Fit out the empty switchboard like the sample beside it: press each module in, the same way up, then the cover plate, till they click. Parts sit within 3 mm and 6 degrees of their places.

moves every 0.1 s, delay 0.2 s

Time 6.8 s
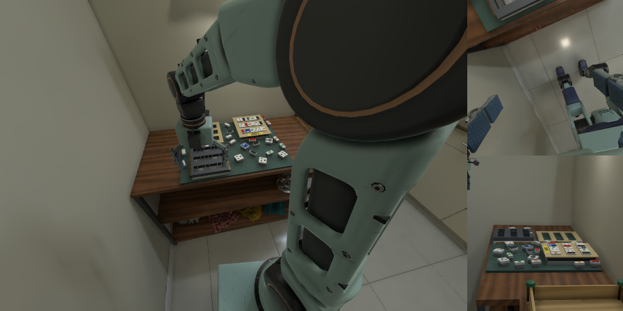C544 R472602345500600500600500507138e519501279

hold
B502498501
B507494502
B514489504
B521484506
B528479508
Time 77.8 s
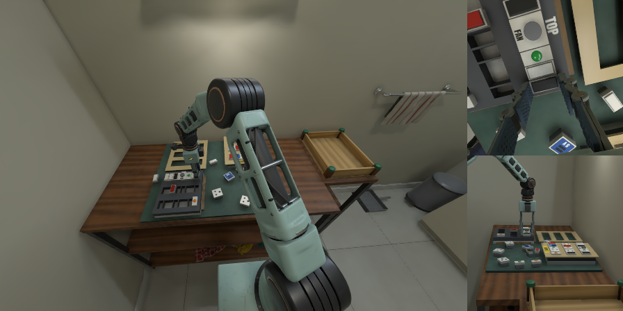C544 R453655382500600501493499600044e499534328

R500500499
hold
hold
R500500500499500500513
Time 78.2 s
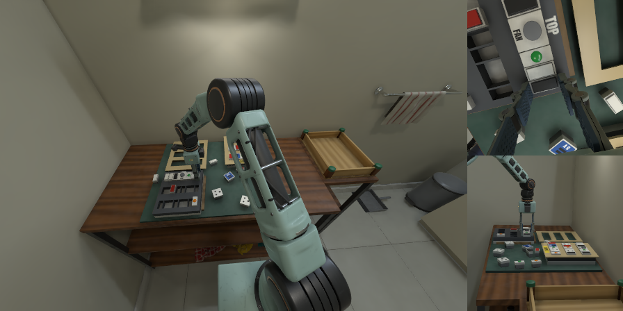C544 R453656381499600501493499600044e499534327

hold
R500500500
hold
R502495498499501499500
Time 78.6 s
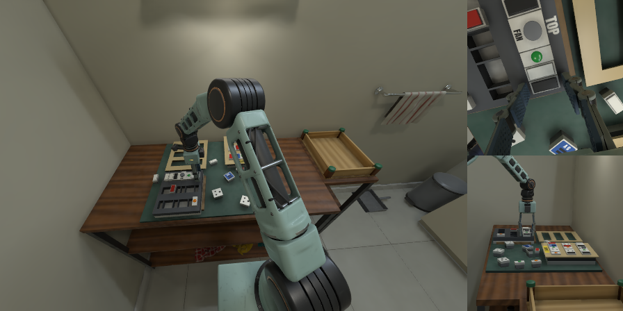C544 R453656381499600501493499600057e499534327

R506485495500502499500
R512481490500511500500
R519486483500525500500
R523493479500535500500
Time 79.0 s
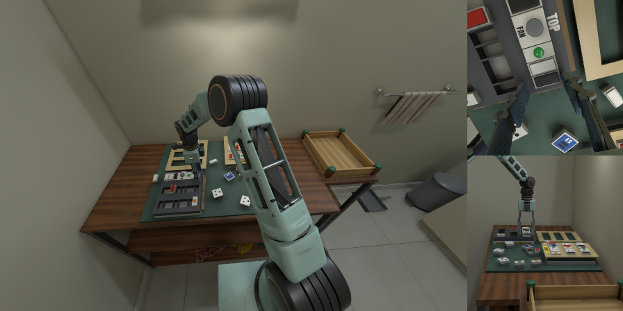C544 R455652379500600500496500600057e500532326

R524497477500538500500e501480477
R525499478499538500500e500483479
R525500478499538500500
R525501477500538499500
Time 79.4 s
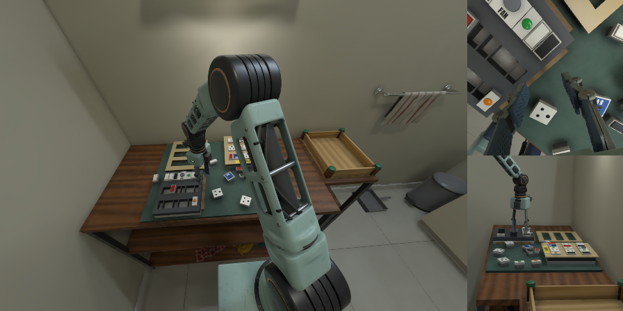C544 R464649370500600501546500589057e502523317

R524503477500538499500
R521508480499532500500
R517516485499522500500
R511516491500512499500
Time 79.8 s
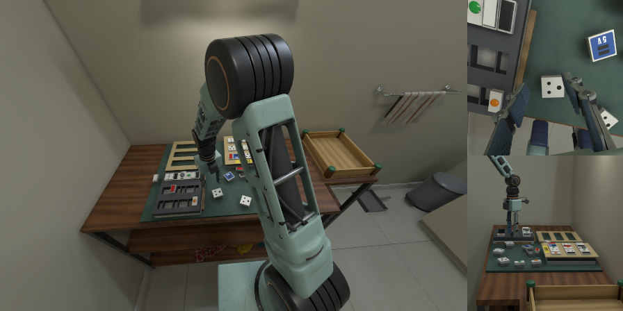C544 R475650361500600501587500550057e503516308

R504508496
hold
hold
hold
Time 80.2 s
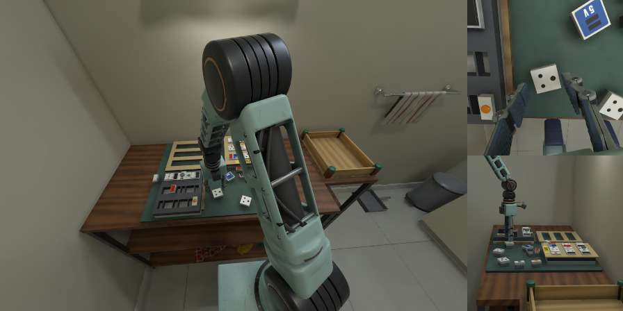C544 R479655357500600501594500535057e502516308

R501505501500500500500
R501509501500501500500
R501512501
R500512500
R500509500
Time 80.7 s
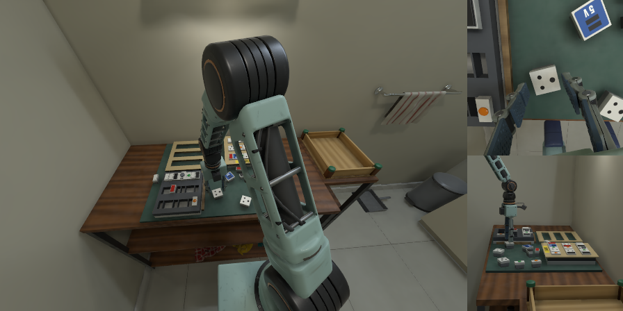C544 R479657357500600500594499535057e501517309

R500505500500500500476
hold
hold
hold
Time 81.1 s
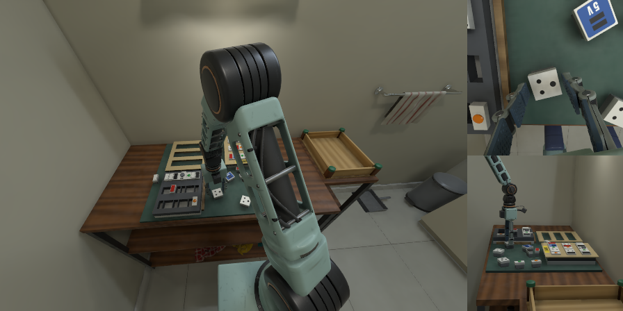C544 R479661357501600500594499535057e500519311

hold
hold
R500497500
R500485500
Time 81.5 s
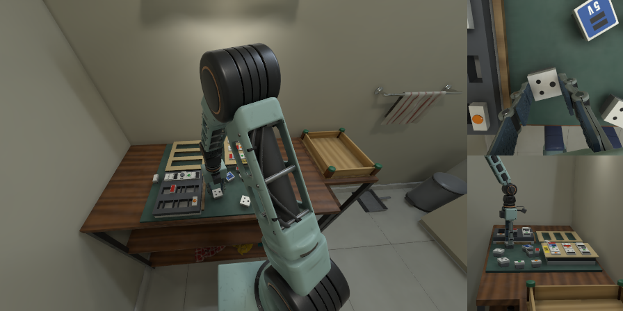C544 R479661357500600500594499535044e500520311

R498471500500499500500
R486463501500494500500
R471463501499487500500
R457476501499476500500
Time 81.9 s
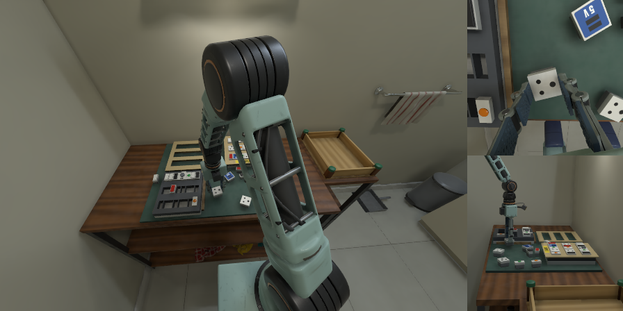C544 R479654357500600501594500535044e502516307

R448490501500467500500
R444499502500464500500
R443500502500463500500
R444501501500463501500
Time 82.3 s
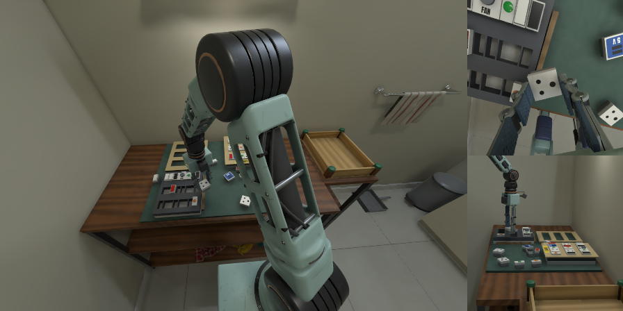C544 R462643358500600500577500564044e500516305

R445501501500464501500
R444501501500464501500
R447501502500466501500
R457503501500476501500
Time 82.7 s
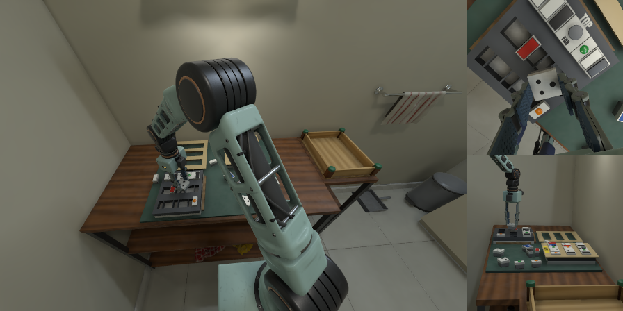C544 R437643359501600500531500595044e491524311

R469506501501487501500
R484505501501495501500
R495501500
R500499500500500501500
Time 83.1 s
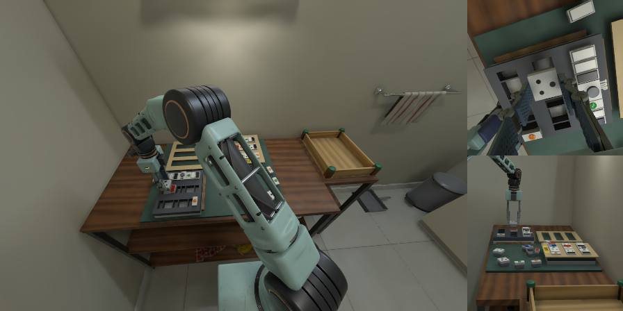C544 R419645360501600500494500600044e482535316

hold
R500501500
R500508500
R500515501
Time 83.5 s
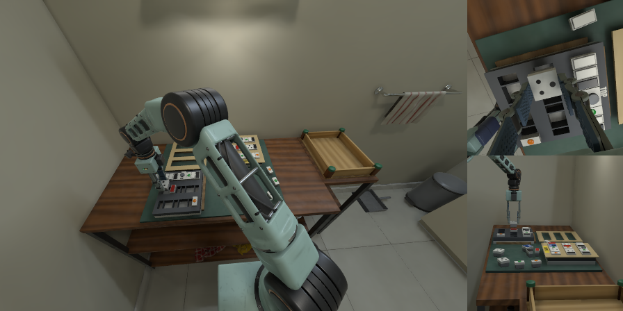C544 R417645360500600500492500600044e481535316

R500517501
R500514500
R500513500
R500515500
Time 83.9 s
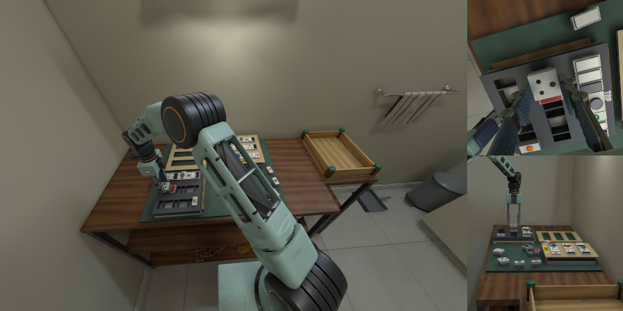C544 R417650360500600500493500600044e480538317

R500518500
R500517500
R499510500
R499503500
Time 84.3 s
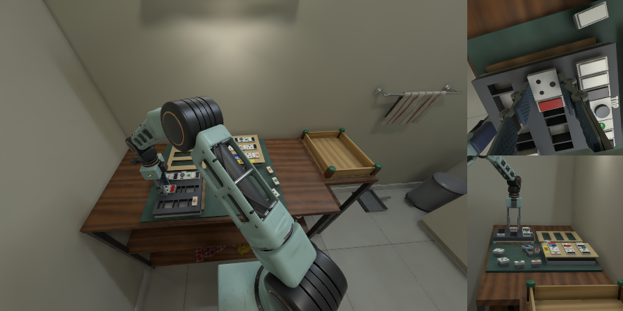C544 R417656360500600500493500600044e478540318

R500502500
R499501500
hold
hold
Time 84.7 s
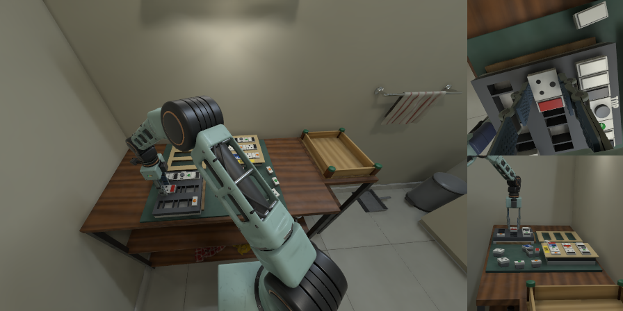C544 R417655360500600500493500600044e479540318

R499501500500500500513
hold
hold
hold
R503495500
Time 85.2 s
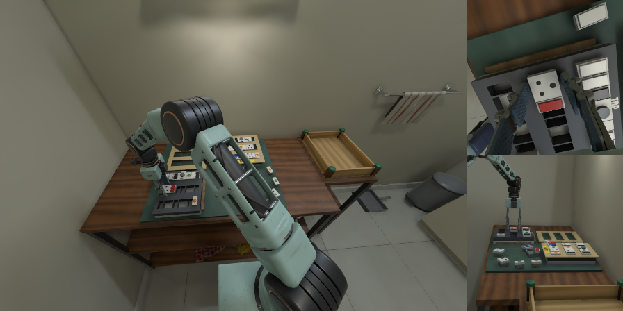C544 R417656360500600501493499600057e479540318

R507486502
R520481505500499500500
R538485510
R551492514499498500500
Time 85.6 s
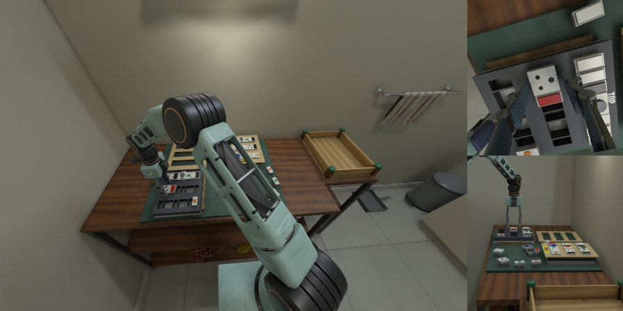C544 R419652360500600501492499600057e480538318

R556497516499497500500
R557499516500496500500
R558500515500496499500
R558500515500496499500
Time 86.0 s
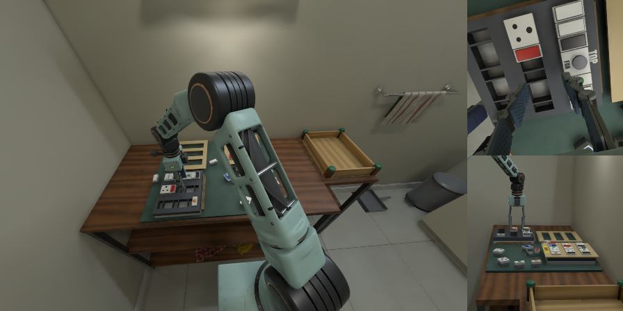C544 R441649366499600500489500599057e493529319

R558500516499496499500
R559500516500497499500
R559500516500497499500e527493501
R558500516500496500500e527495501
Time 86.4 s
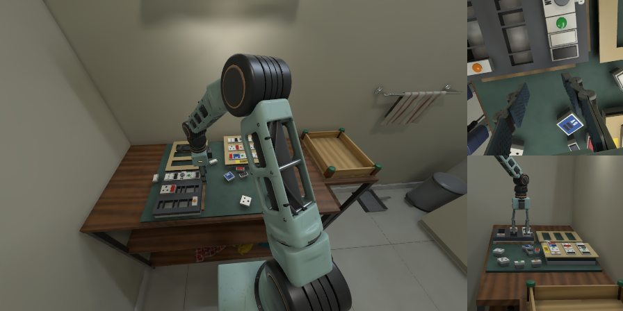C544 R467649373500600500483500599057e507524320

R558500516500496500500
R558500515500496499500
R558500515500497499500
R558500516500497500500
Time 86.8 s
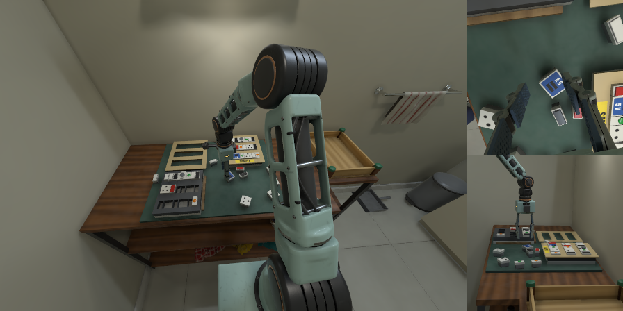C544 R492649379499600500477500597057e520521321

R558500516500496500500
R558500516500496499500
R557500515500497499500
R558501516500497499500
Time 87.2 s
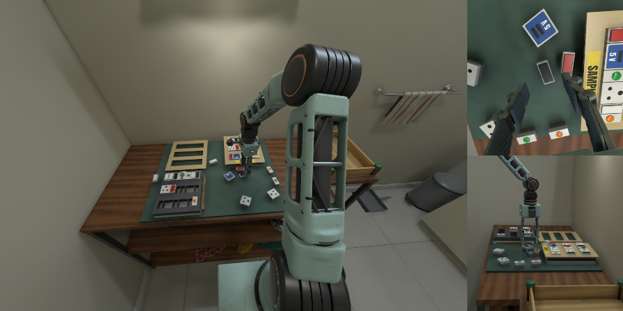C544 R518649386499600500472500596057e533522322

R557503515500497500500
R549507513500498500500
R534515509
R518515505
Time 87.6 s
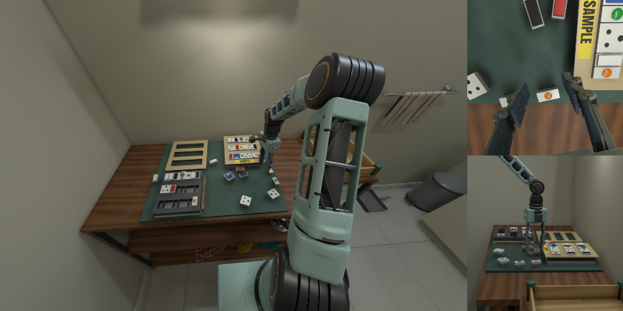C544 R543650393499600500468500595057e545525324

R506508502
R501501500501500499500
hold
hold
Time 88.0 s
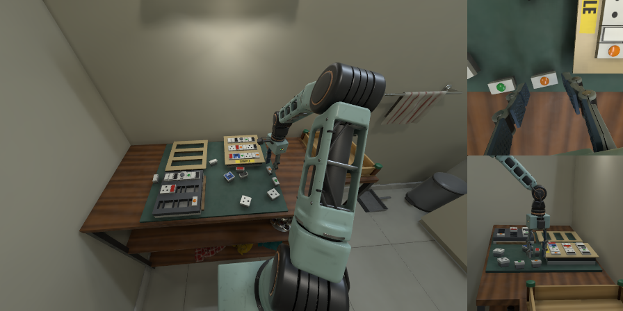C544 R550654394499600500467500594057e551530327

R501505500500501500500
R502511500500503500500
R502513500
R501513500
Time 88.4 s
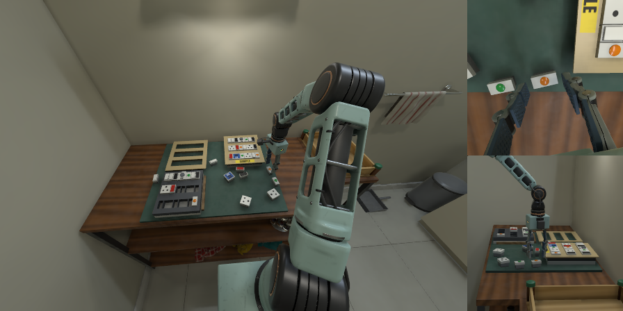C544 R550656394500600500468500595057e550530327

R500509500
R499504500500500500476
hold
hold
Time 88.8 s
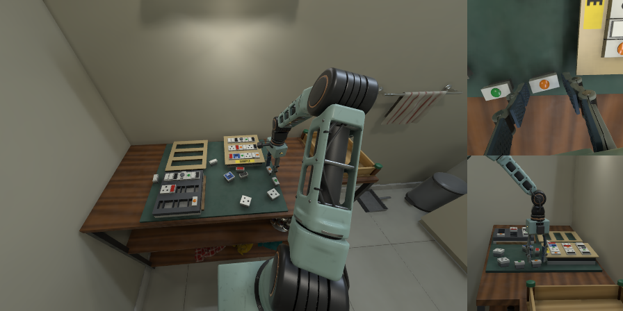C544 R550660394500600500470500595057e551532329

hold
hold
hold
R500498500
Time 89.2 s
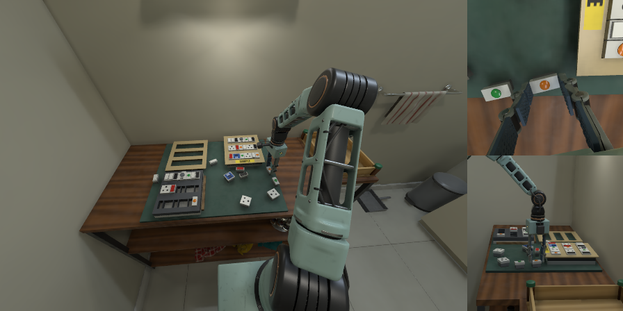C544 R550660394500600500470500595044e551532329

R501485500
R498469499
R483461495
R467464490500501500500
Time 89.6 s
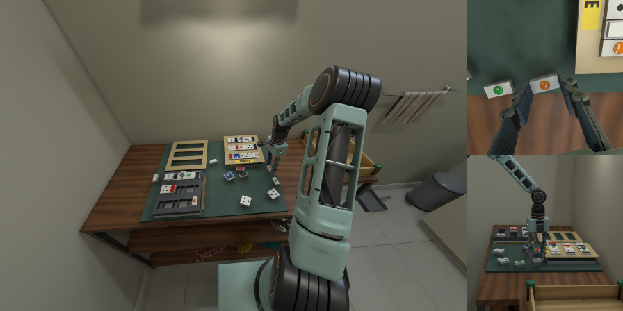C544 R550656394500600500470500595044e551531328

R453477487499502500500
R444491484499503500500
R440499483499504500500
R441500484500504500500
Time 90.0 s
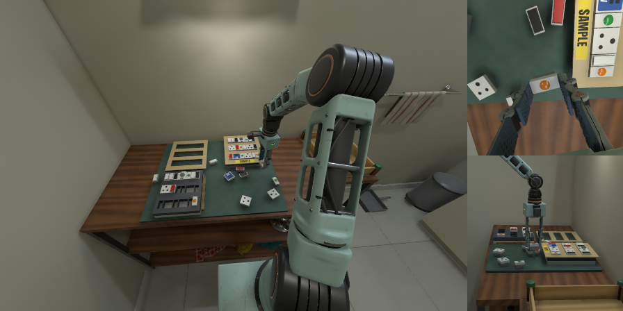C544 R534643390500600500472500596044e544522321

R441500483500503500500
R441500483500503501500
R440500483500504501500
R440500483500504501500
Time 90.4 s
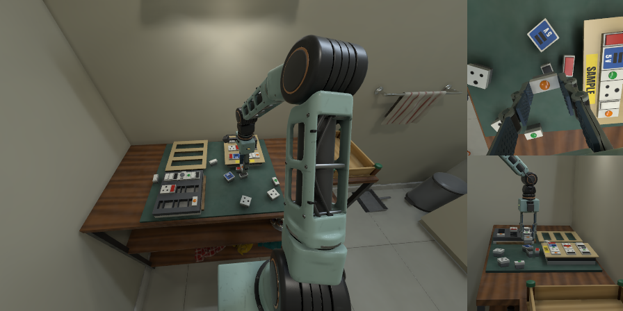C544 R509643382501600500477500597044e532518318

R440500483500504500500
R441500483500504500500
R442500483500504501500
R441500482499503501500
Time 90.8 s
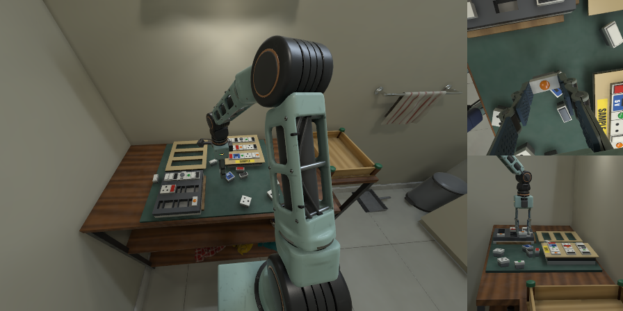C544 R482643375501600500483500599044e519518317

R441500483500503500500
R441500483500504500500
R442501483500504501500
R444501484500503501500
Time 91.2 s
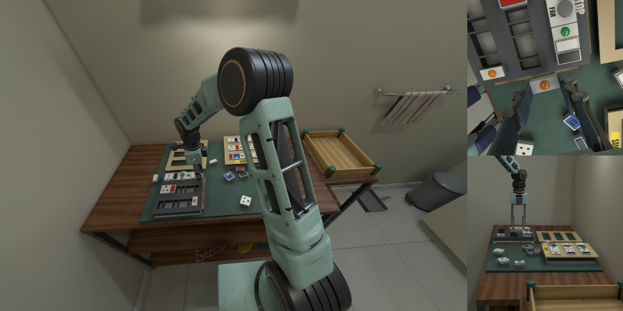C544 R456643368501600500489500599044e506521317

R453504486
R466506490500501501500
R483504495
hold
